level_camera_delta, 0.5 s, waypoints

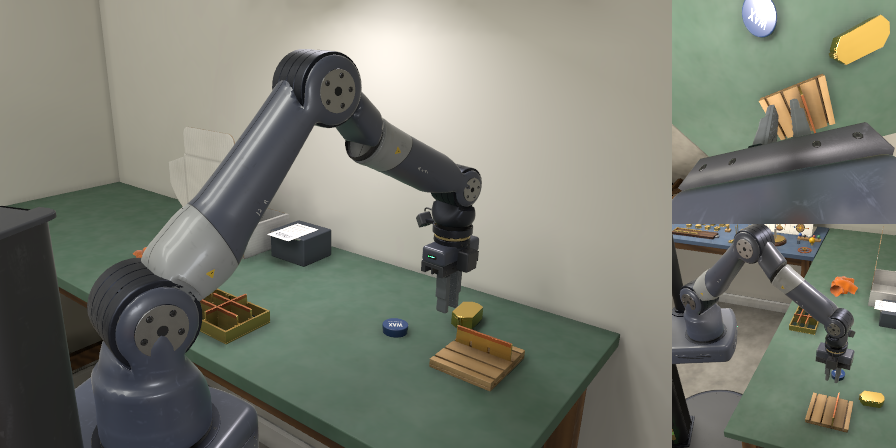R 206 487 989, 0 100 1, 71 -1 70, 20. Base. Camera 1412, 0 32 95, 100 0 0

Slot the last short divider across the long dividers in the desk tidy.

R562521484500490500500 B500500500
